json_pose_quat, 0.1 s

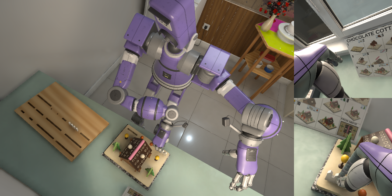R 384 169 53, 9 22 -97, 98 -17 5, 0, tips 16 39 124, 16 54 125, 6 45 63, -10 43 56. L 463 399 396, 0 0 -100, -86 -50 0, 96, tips 15 12 123, 21 -106 124, 4 -106 125, -13 -107 122. Base. Camera 802 145 1057, -55 -16 -82, -47 87 14
{"right": {"position": [0.384, 0.169, 0.053], "rotation": [0.056, -0.758, -0.641, -0.107], "gripper": 0.000, "thumb": [0.016, 0.039, 0.124], "index": [0.016, 0.054, 0.125], "middle": [0.006, 0.045, 0.063], "ring": [-0.010, 0.043, 0.056]}, "left": {"position": [0.463, 0.399, 0.396], "rotation": [0.001, 0.867, -0.499, 0.001], "gripper": 0.096, "thumb": [0.015, 0.012, 0.123], "index": [0.021, -0.106, 0.124], "middle": [0.004, -0.106, 0.125], "ring": [-0.013, -0.107, 0.122]}, "base": [0.000, 0.000, 0.000]}

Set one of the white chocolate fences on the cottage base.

{"right": {"position": [0.383, 0.169, 0.050], "rotation": [0.057, -0.757, -0.642, -0.107], "thumb": [0.017, 0.052, 0.119], "index": [0.018, 0.041, 0.120], "ring": [-0.010, 0.044, 0.056]}}
